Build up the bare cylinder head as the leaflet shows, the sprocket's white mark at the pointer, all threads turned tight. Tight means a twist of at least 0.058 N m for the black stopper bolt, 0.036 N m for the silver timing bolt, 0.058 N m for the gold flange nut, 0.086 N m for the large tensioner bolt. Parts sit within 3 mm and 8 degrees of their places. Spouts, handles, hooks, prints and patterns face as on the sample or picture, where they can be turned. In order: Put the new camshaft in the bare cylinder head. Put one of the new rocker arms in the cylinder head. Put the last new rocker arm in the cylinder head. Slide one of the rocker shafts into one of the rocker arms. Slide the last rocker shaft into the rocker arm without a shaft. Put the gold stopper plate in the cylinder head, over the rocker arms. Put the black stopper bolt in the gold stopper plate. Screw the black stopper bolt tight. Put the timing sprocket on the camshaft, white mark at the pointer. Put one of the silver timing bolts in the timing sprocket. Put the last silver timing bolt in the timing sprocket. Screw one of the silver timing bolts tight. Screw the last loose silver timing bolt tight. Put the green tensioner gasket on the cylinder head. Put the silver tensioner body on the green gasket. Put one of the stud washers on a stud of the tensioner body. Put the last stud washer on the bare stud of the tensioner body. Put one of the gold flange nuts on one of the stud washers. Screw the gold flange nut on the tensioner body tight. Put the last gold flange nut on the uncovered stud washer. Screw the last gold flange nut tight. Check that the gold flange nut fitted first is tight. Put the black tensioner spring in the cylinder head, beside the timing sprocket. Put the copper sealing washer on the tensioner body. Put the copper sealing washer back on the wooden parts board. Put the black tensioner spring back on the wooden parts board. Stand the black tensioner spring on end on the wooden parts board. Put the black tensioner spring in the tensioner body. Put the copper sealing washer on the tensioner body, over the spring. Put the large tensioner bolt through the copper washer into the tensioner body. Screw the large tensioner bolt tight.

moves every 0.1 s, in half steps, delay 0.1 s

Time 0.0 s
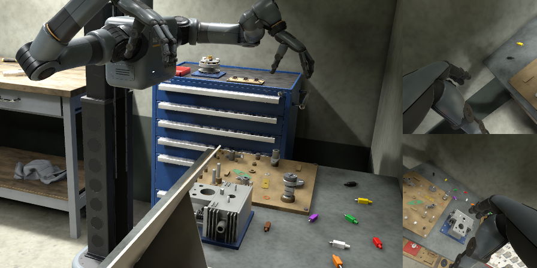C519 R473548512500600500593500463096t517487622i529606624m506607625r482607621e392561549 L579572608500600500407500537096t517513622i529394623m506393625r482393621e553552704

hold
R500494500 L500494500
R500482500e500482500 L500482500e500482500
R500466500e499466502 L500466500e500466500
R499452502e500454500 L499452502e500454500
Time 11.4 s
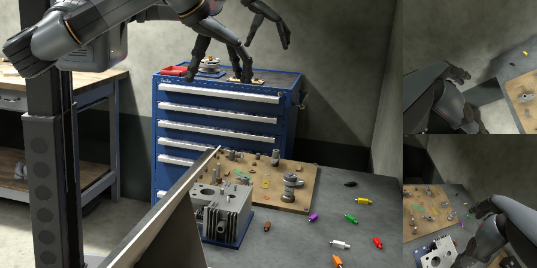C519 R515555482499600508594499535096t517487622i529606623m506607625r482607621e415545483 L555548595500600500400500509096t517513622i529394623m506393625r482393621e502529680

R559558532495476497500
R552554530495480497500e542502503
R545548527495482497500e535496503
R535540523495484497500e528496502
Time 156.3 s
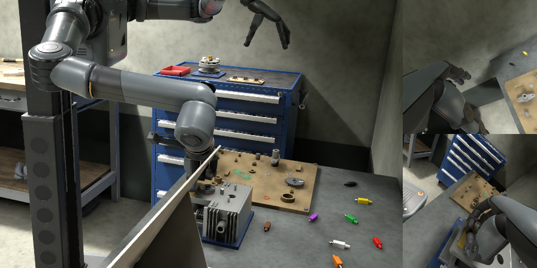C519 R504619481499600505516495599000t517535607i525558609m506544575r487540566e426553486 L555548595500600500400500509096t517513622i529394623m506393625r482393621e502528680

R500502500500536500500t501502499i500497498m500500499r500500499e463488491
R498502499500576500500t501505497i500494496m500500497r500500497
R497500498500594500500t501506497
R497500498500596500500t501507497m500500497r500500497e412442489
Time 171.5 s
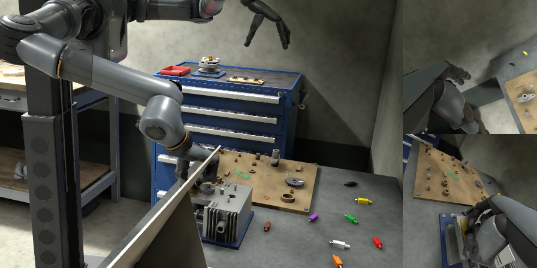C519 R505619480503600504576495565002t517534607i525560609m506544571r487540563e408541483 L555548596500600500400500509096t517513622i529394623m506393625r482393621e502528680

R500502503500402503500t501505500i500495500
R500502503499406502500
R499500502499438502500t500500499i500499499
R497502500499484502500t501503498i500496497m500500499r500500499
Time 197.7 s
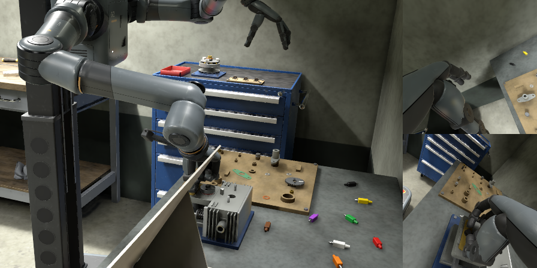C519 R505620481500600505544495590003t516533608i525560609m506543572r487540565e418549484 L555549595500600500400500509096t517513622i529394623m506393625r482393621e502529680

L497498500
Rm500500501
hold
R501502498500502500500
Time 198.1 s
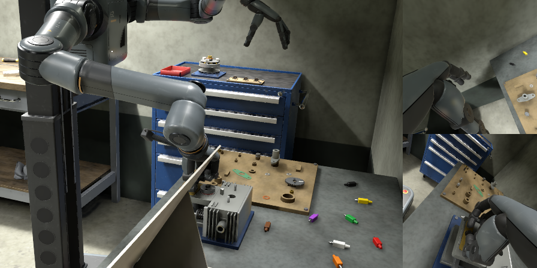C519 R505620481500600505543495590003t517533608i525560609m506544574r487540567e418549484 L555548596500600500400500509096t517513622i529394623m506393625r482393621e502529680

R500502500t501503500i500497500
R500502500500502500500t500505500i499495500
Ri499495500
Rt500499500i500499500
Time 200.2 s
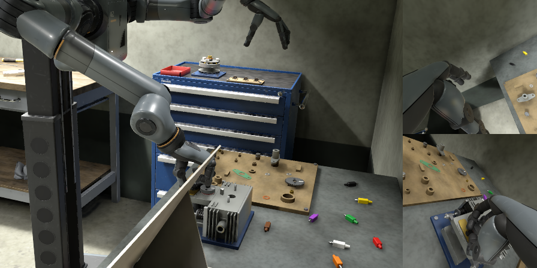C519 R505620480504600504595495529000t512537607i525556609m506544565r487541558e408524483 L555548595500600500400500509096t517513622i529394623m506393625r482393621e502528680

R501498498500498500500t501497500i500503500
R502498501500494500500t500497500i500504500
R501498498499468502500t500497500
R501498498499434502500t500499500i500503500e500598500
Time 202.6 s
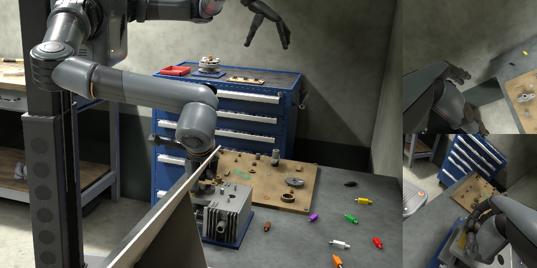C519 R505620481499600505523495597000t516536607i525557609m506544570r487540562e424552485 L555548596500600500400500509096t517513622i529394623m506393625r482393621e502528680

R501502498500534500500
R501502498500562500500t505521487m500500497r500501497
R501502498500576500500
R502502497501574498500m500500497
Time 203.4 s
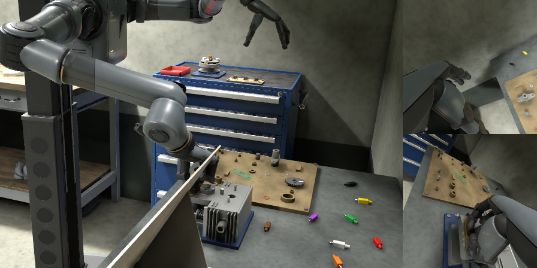C519 R504620481502600505573495568000t511537607i525556609m506544564r487542557e409542483 L555548596500600500400500509096t517513622i529394623m506393625r482393621e502528680

R506500495t501498500i500502500
Rt501497500i500503500
R503498500500496500500t500497500i500503500
R500496500500488500500
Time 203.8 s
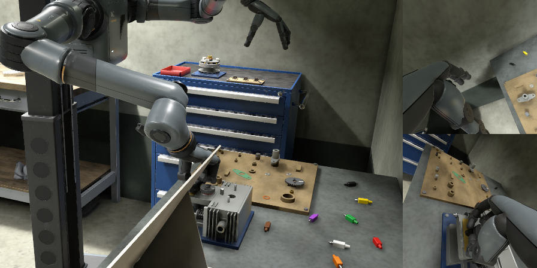C519 R505620480502600505573495568000t512535607i525559609m506544565r487541558e409542483 L555548595500600500400500509096t517513622i529394623m506393625r482393621e502528680

R499496502500456500500t502498500m500499504r500500503
R500498503500430500500t504499500m500500506r500499506
R502500504500446500500m500500506
R502502501500478500500t503500501m500500505r500500505e522504501
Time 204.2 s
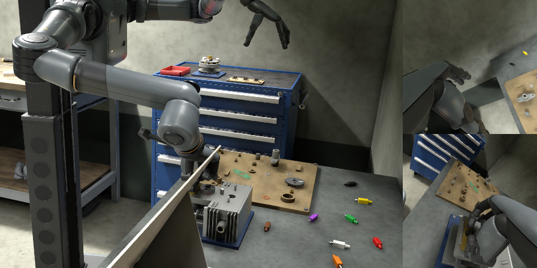C519 R505619481501600505547495588003t515532607i525560609m506544570r487540562e416548483 L555548596500600500400500509096t517513622i529394623m506393625r482393621e502528680

hold
Rm500500502r500500502
Rr500500501
Rm500500501
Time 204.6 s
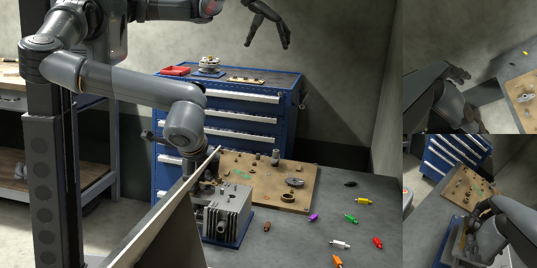C519 R505620481501600505543495590003t517532608i525560609m506544574r487540566e418548484 L555548596500600500400500509096t517513622i529394623m506393625r482393621e502528680

R502500501500494503500
R502502501500480503500
R500502500500478500500t500505500i499495500
hold
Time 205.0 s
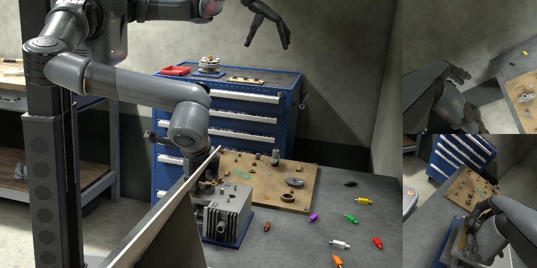C519 R505620481499600506535495594002t517533608i525560609m506544575r487540566e421549484 L555548595500600500400500509096t517513622i529394623m506393625r482393621e502528680

Ri499495500
Rt501503498i500496498
Rt502511493i499489492m500500497r500500498
Rt504519488i499482486r500500497
Rt505521487i499481485m500500497r500500497
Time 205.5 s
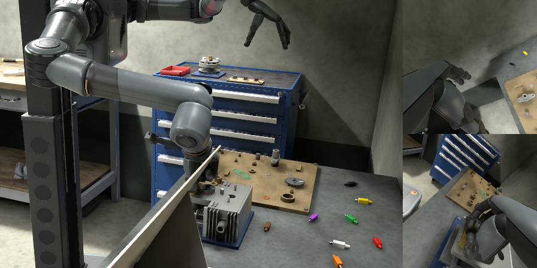C519 R505620481499600506532495595000t517536608i525557609m506544574r487540566e422550484 L555548595500600500400500509096t517513622i529394623m506393625r482393621e502528680

R500500500t505522487i499479485m500500497r500500497
Rm500500497r500500497
R502500501500502500500t504518490i499482488m500500497r500500497
R501502498500526500500t503514493i499486491m500500497r500500497
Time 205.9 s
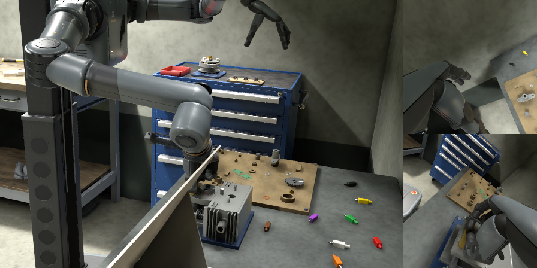C519 R505620481499600506532495595000t516536608i525557610m506544570r487540562e422550484 L555548595500600500400500509096t517513622i529394623m506393625r482393621e502528680

R501502498500566500500t503512494i499488492m500500497
R501502496500596500500t504514493i499486491m500500497r500501497
R502502494500608500500t506516491i499485489m500500497e429410494
R503502495500584500500t507518490i499483488
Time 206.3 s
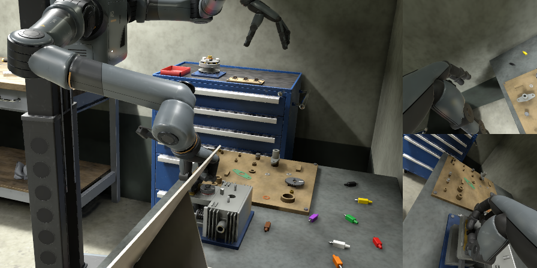C519 R504620481501600505568495573000t514536607i525556610m506544566r487541558e411544483 L555548596500600500400500509096t517513622i529394623m506393625r482393621e502528680

R506502495500542497500t507519489i498481486m500501498r500501499
R507502493501514498500t503510496i499490494m500501500r500501500
R507502493500504500500t501500500i500501500m500500501r500500501
Rt501498500i500503500r500499501
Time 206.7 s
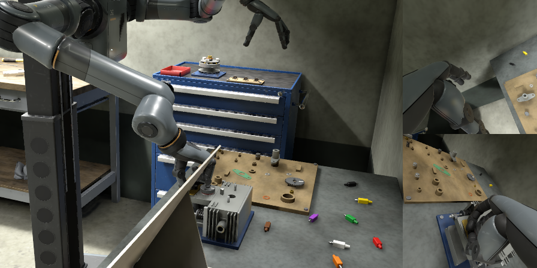C519 R504620481503600505590495542000t513537607i525555609m506545564r487542557e406532483 L555548596500600500400500509096t517513622i529394623m506393625r482393621e502528680

R507500493t501498500
R506498495500498500500t500497500i500503500
R503498500500496500500t500497500i500503500
R500498500500476500500
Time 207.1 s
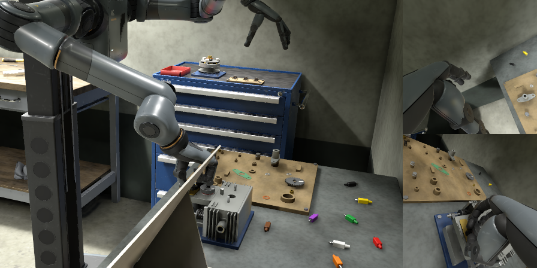C519 R505620480503600504590495542000t514534607i525558609m506544565r487541558e406532483 L555548595500600500400500509096t517513622i529394623m506393625r482393621e502528680

R499498502500442500500
R500500503500418500500t501500500i500501500m500499504r500500503
R500502503500410500500t502500500m500500506r500499505
R502500501500428500500m500500506r500499506
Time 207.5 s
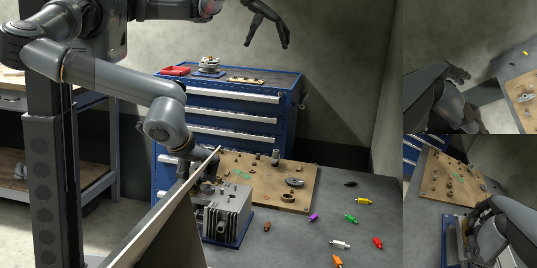C519 R505620480502600505570495572003t514532607i525560609m506544566r487541558e410543483 L555548596500600500400500509096t517513622i529394623m506393625r482393621e502528680

R500498503499464502500t502500501m500500505r500500505
R498498503499490502500m500500504r500500504
Rt501500500
hold
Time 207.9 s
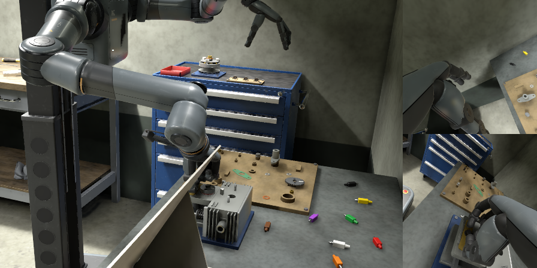C519 R505620481500600505542495590003t517532608i525561609m506543573r487540565e419549484 L555549596500600500400500509096t517513622i529394623m506393625r482393621e502528680

Rm500500501
hold
R500500500500494500500
R500500500500466500500
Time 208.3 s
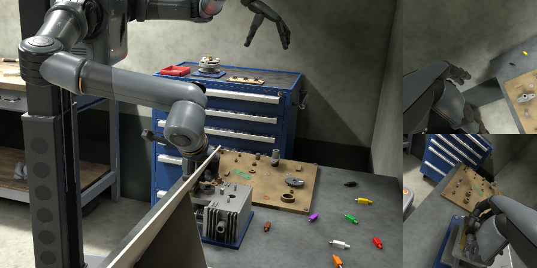C519 R505620481500600505543495590003t517532607i525561609m506543575r487540566e418549484 L555548595500600500400500509096t517513622i529394623m506393625r482393621e502528680

R500502500500442500500
R502500501500454500500
R502500501
hold
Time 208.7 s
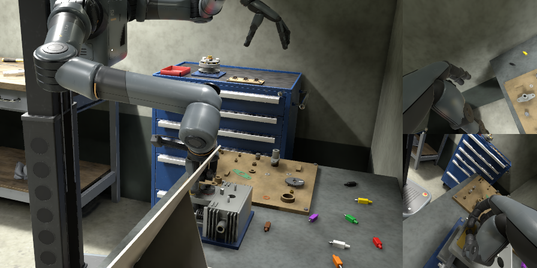C519 R505620481499600505515495599003t517532607i525561609m506543575r487540566e427553486 L555548595500600500400500509096t517513622i529394623m506393625r482393621e502528680

R497498500500500500500t500502500i500497500
Rt500505500i499495500
R500502500i499495500
Ri499495499
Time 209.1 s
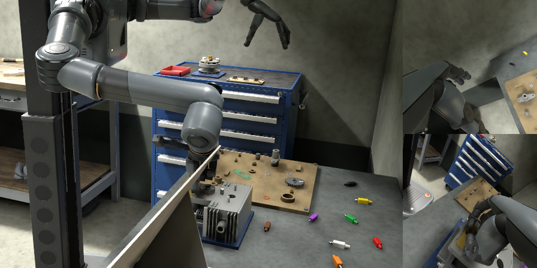C519 R505620481499600505513495599000t517534607i525558609m506543575r487540566e427553486 L555548595500600500400500509096t517513622i529394623m506393625r482393621e502528680

Rt501502499i500496498
Rt502510494i499489492m500500497r500501498
Rt503518489i498482487r500500497
Rt504520487i499481485m500500497r500500497
Rt504521487i498479485m500500497r500500497
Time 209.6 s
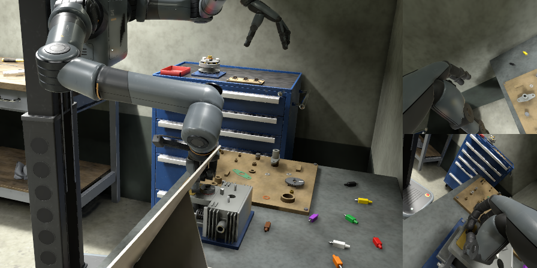C519 R505620481499600505513495599000t517536607i525556609m506544573r487541565e427553486 L555548596500600500400500509096t517513622i529394623m506393625r482393621e502528680

Rm500500497r500500497
R500502500500502500500m500500497r500500497
Rm500500497r500500497
R501502498500508500500e495492494
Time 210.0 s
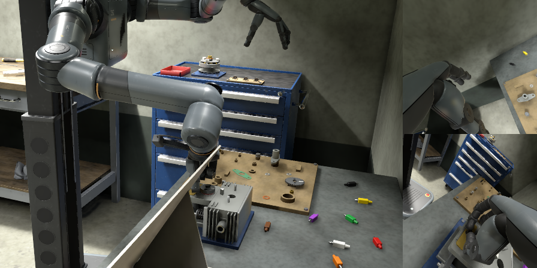C519 R505620481499600505514495599000t517536607i525556609m506544569r487540561e427553486 L555548596500600500400500509096t517513622i529394623m506393625r482393621e502528680

R501504498500544500500m500500497r500501498
R502504497500584500500
R501504496500604500500
R503504495500602500500m500501498r500501499e423430492
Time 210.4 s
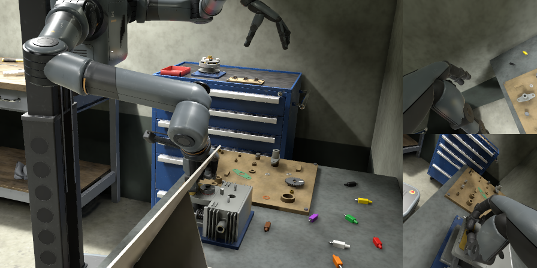C519 R504620481500600505544496590000t514536607i525556609m506544565r487541558e418548484 L555548596500600500400500509096t517513622i529394623m506393625r482393621e502529680

R505504496501566498500
R506502495501526498500t508516491i499484489
Rt504506498i500495497m500499501
Rt501499500i500501500r500499501
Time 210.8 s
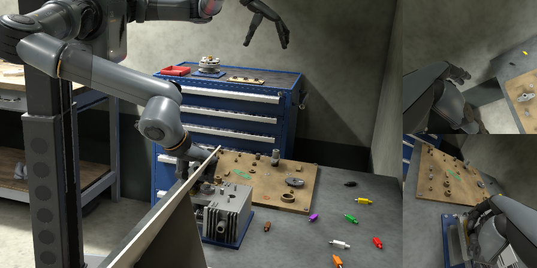C519 R504620481502600505581495559000t511537607i525555609m506545564r487542557e407538483 L555548596500600500400500509096t517513622i529394623m506393625r482393621e502529680

Rt501498500i500502500
Rt501497500i500503500
R504500498500498500500t500497500i500503500
R500496500500492500500t500497500i500504500
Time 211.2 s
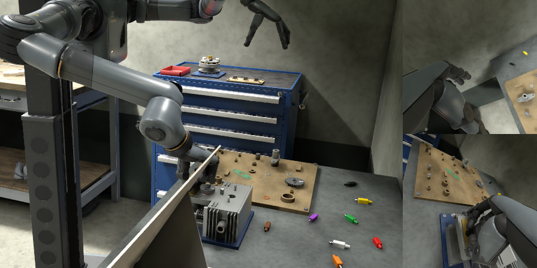C519 R505620480503600505581495559000t512535607i525557609m506544565r487541558e408538483 L555548596500600500400500509096t517513622i529394623m506393625r482393621e502529680

R499496502500470500500t501498500m500500503r500500502
R499498502500448500500t504499501i500501500m500500506r500499505 L497498500
R502500501500438500500t504500501m500500506r500499506 L501500498
R502500501502440501500t504500501m500500506r500499505 L503502500
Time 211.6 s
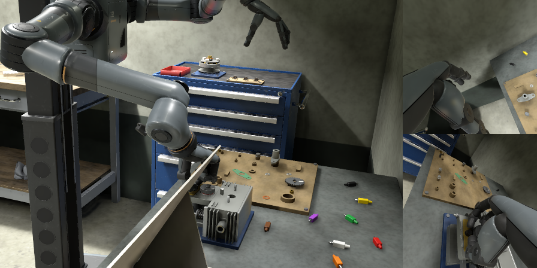C519 R505620480502600505567495574003t513532607i525561609m506543568r487541560e411544483 L555548596500600500400500509096t517513622i529394623m506393625r482393621e502529680

R500500503502462501500t502500500r500500504
R500498503499486502500m500500503
hold
R497498500
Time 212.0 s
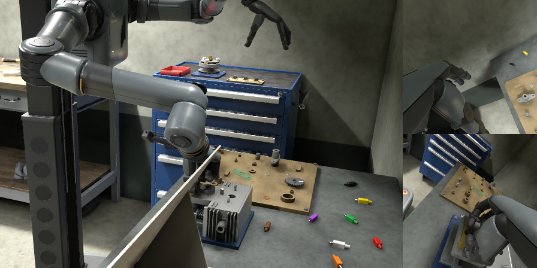C519 R505620481500600506543495590003t517532608i525560609m506543574r487540566e419549484 L555549595500600500400500509096t517513622i529394623m506393625r482393621e502529680

hold
hold
R500504500500484500500e516502502
R499504502501470498500t501503500i500497500
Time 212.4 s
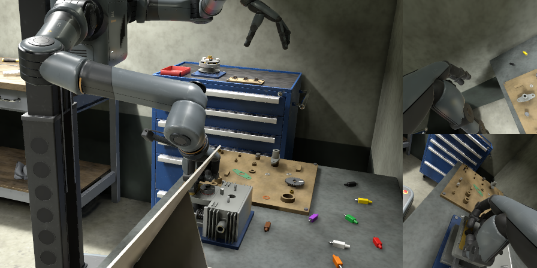C519 R505620481500600505543495590003t517532608i525560609m506543575r487540567e419549484 L555548595500600500400500509096t517513622i529394623m506393625r482393621e502529680

R502502501501476498500t501505500i500494500
hold
Rt500499500i500499499
R497500500t501507496i499492495m500500499r500500499
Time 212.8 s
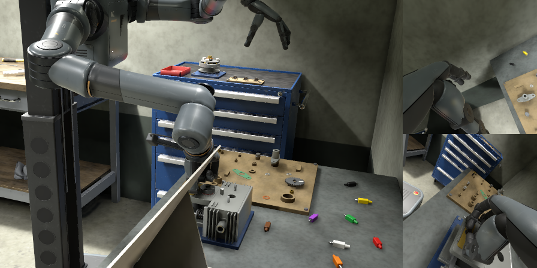C519 R505620481500600506529494596000t517535608i525557610m506543575r487540567e423551484 L555548596500600500400500509096t517513622i529394623m506393625r482393621e502529680

Rt503515491i499485489m500500497r500500497
Rt504521487i499481486
Rm500500497r500500497
R500500500t504521487i498480485m500500497r500500497
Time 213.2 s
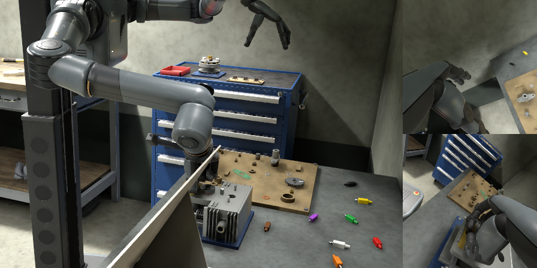C519 R505620481500600506529494596000t517535607i525556609m506543572r487540564e423551484 L555548596500600500400500509096t517513622i529394623m506393625r482393621e502529680

R500500500500502500500t504521488m500500497r500500497
R500502500500508500500m500500497r500500497
R501502498500536500500
R501502498500566500500m500500497r500501497
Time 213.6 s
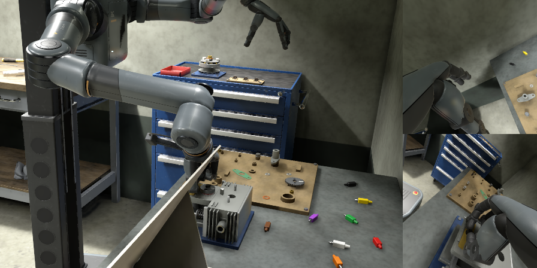C519 R505620481500600506531495595000t516536607i525557609m506543568r487540560e422550484 L555548596500600500400500509096t517513622i529394623m506393625r482393621e502529680

R501502498500582500500e431446490
R502502497500578500500
R504502498500550500500t509521488m500501498r500501499
R505502496501522498500t508516492i499484490
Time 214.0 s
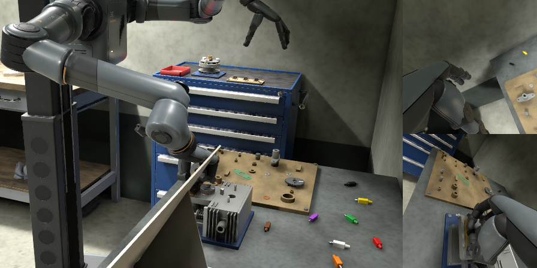C519 R504620481502600505574495567000t512537607i525556609m506543566r487541558e409541483 L555548596500600500400500509096t517513622i529394623m506393625r482393621e502529680

Rt504505498i500495497m500499500
Rt501499500i500501500m500499501r500499501
R506500495t501498500i500502500
Rt501498500i500503500
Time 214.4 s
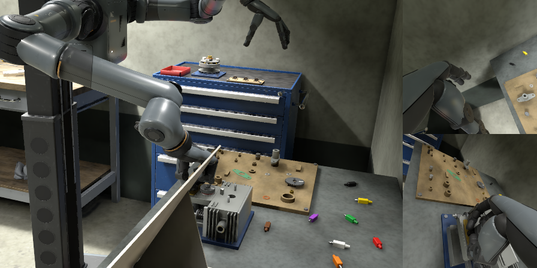C519 R504620481503600505580494560000t511536607i525556609m506543565r487542557e408539483 L555548596500600500400500509096t517513622i529394623m506393625r482393621e502529680

R501500498499498502500t500497500i500503500
R499498502500492500500t500498500i500503500m500500502r500500501
R499496502500470500500t503498501m500500505r500499504
R499498502500448500500t504499501m500500506r500499506
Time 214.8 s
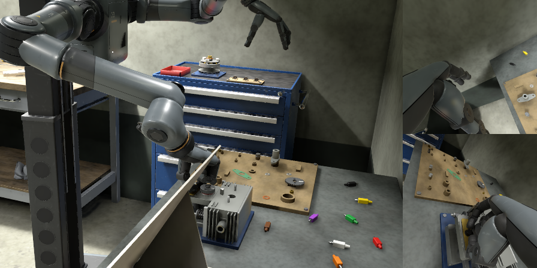C519 R505620480503600505578495562002t512533607i525560609m506543566r487541558e408539483 L555548596500600500400500509096t517513622i529394623m506393625r482393621e502529680

R502500501500438500500t504499501m500501506r500499506
R502500501500442500500m500501504r500500504
R502498501500464500500t502500500m500500503
Rm500500502r500500501
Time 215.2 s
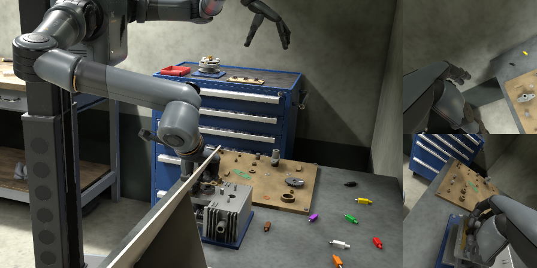C519 R505620480501600506548494588004t516532608i525561609m506544573r487540565e417548483 L555548595500600500400500509096t517513622i529394623m506393625r482393621e502529680

R498498503499498502500r500500501
R497500500
hold
hold
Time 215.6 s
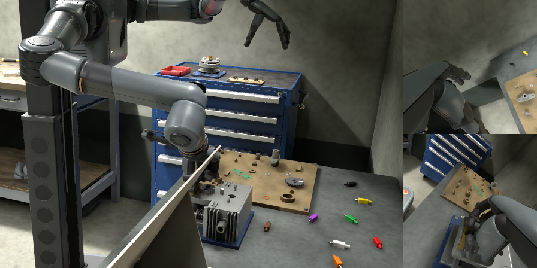C519 R505620481500600506542495590004t517532608i525561609m506544575r487540566e419549484 L555548596500600500400500509096t517513622i529394623m506393625r482393621e502529680

hold
R499498502
R499490502
R500482500
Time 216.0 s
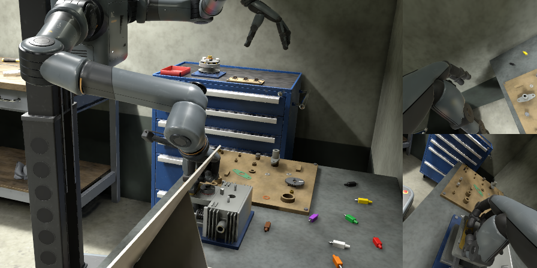C519 R505620481500600506543495590004t517532608i525561609m506544575r487540566e419549484 L555548595500600500400500509096t517513622i529394623m506393625r482393621e502529680

R500476500
R500474500e495478497
R500482500
hold
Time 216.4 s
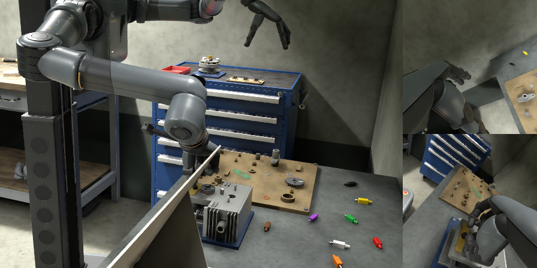C519 R505615481500600505543495590004t517532608i525561609m506544575r487540566e418546483 L555548595500600500400500509096t517513622i529394623m506393625r482393621e502529680

hold
hold
Rt500500501i500501502
Rt500494507i501510510
Rt499480515i502527516
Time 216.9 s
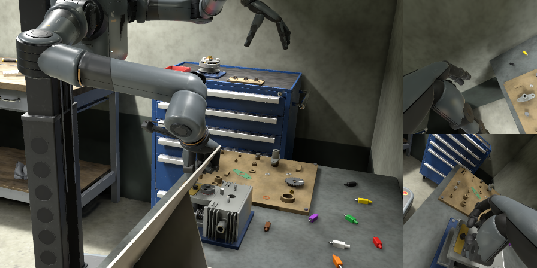C519 R505615481500600506543495590005t517532608i525562611m506544575r487540566e418545483 L555548595500600500400500509096t517513622i529394623m506393625r482393621e502529680

Rt499463513i503537511
Rt501466507i503531503
Rt501476500i502516499
Ri501506499
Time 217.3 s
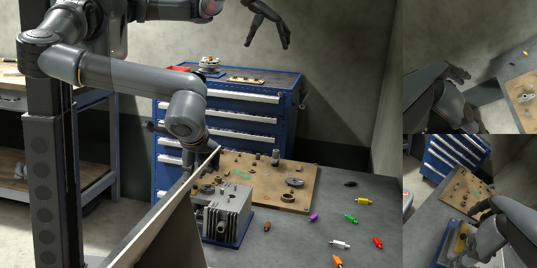C519 R505615481500600506543495590062t517494624i529602625m506544575r487540566e418545483 L555548596500600500400500509096t517513622i529394623m506393625r482393621e502528680

hold
hold
Rt500499500
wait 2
R503492502
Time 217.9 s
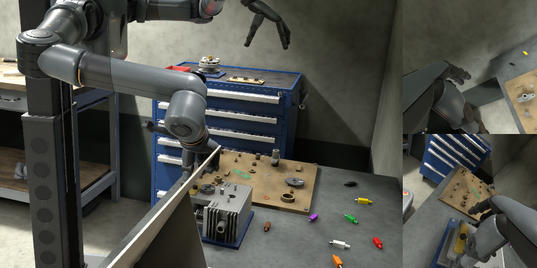C519 R505615481500600506543495590070t517487622i529603624m506544575r487540566e418545483 L555548596500600500400500509096t517513622i529394623m506393625r482393621e502528680

R511484508500502500500t500504501i500498500
R528478522498508499500t500510502i499492501
R546478535498512499500t500514501i499490500
R564482548500514500500i500493499
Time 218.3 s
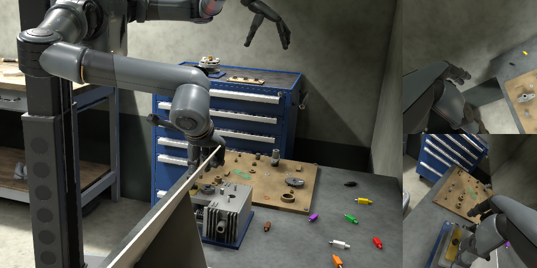C519 R509611484500600505546495589060t517493623i528595627m506544575r487540566e419545483 L555548595500600500400500509096t517513622i529394623m506393625r482393621e502528680

R576492556500516500500t500507500i500496498
R581498559498518499500i500500499
R580500557498518499500t499500499
R581502559498518499500i500493500m500500499
